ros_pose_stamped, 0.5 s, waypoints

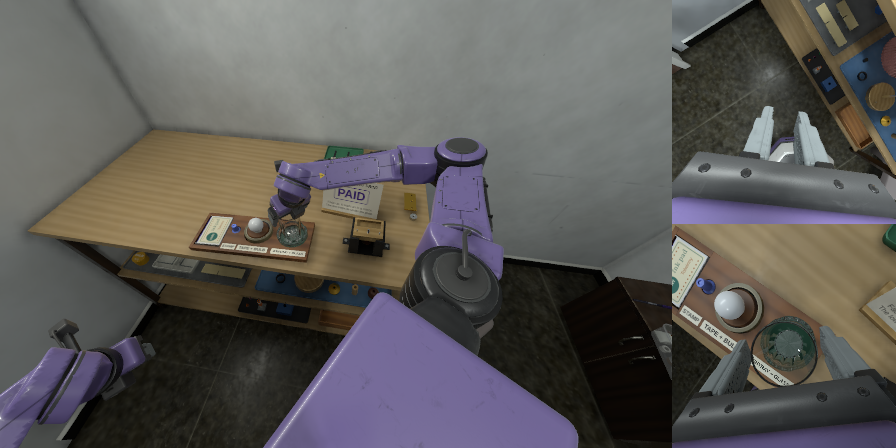R 512 -340 119, 42 -9 -90, -23 -97 -1, 84. L 484 119 92, 40 -9 -91, -23 -97 0, 28. Base. Head -51 50. Camera 98 -60 653, 40 -49 -77, -78 -63 0
right_pose: {position: {x: 0.5121, y: -0.3400, z: 0.1189}, orientation: {x: 0.969, y: -0.115, z: 0.217, w: 0.023}}
right_gripper: {position: 0.0842}
left_pose: {position: {x: 0.4837, y: 0.1187, z: 0.0915}, orientation: {x: 0.971, y: -0.115, z: 0.207, w: 0.023}}
left_gripper: {position: 0.0280}
base: {forward: 0.0000, left: 0.0000, turn_left: 0.000}
head: {pan: -0.888, tilt: 0.881}

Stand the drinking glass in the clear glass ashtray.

right_pose: {position: {x: 0.4931, y: -0.3414, z: 0.1575}, orientation: {x: 0.968, y: -0.124, z: 0.216, w: 0.024}}
left_pose: {position: {x: 0.4837, y: 0.1184, z: 0.0914}, orientation: {x: 0.971, y: -0.115, z: 0.207, w: 0.023}}
base: {forward: -0.0001, left: 0.0000, turn_left: 0.000}
